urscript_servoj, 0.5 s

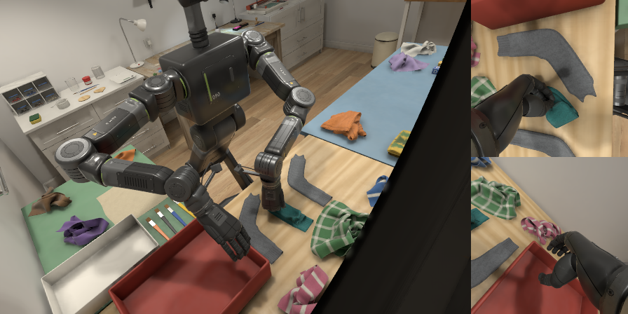R joints 75 77 -85 110 -116 48 -148, 462 -361 971, 0 0 -100, 98 17 0, 55, tips 15 12 124, 21 82 125, 4 82 125, -12 83 121, -28 85 110. L joints 62 -8 -87 65 63 -88 18, 358 -102 835, -36 54 -77, -42 64 64, 0, tips 15 -51 122, 21 -59 125, 4 -53 124, -13 -54 122, -27 -55 109. Torso joints 357. Base. Camera 843 -561 1619, -63 44 -64, 68 72 -17
servoj([1.3022, 1.3525, -1.4838, 1.9284, -2.0202, 0.8417, -2.5868]) # right
rq_move(108) # right
set_thumb([0.015, 0.012, 0.124]) # right
set_index([0.021, 0.082, 0.125]) # right
set_middle([0.004, 0.082, 0.125]) # right
set_ring([-0.012, 0.083, 0.121]) # right
set_little([-0.028, 0.085, 0.110]) # right
servoj([1.0897, -0.1470, -1.5183, 1.1394, 1.0946, -1.5294, 0.3111]) # left
rq_move(255) # left
set_thumb([0.015, -0.051, 0.122]) # left
set_index([0.021, -0.059, 0.125]) # left
set_middle([0.004, -0.053, 0.124]) # left
set_ring([-0.013, -0.054, 0.122]) # left
set_little([-0.027, -0.055, 0.109]) # left
set_torso([0.357])
set_base([0.000, 0.000, 0.0000])

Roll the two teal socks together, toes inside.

set_thumb([0.015, 0.011, 0.124]) # right
set_ring([-0.012, 0.082, 0.122]) # right
servoj([1.0268, 0.0432, -1.5133, 1.4469, 0.8969, -1.2666, 0.4436]) # left
rq_move(218) # left
set_thumb([0.015, -0.032, 0.125]) # left
set_index([0.021, -0.061, 0.126]) # left
set_middle([0.004, -0.061, 0.125]) # left
set_ring([-0.013, -0.062, 0.122]) # left
set_little([-0.028, -0.063, 0.109]) # left
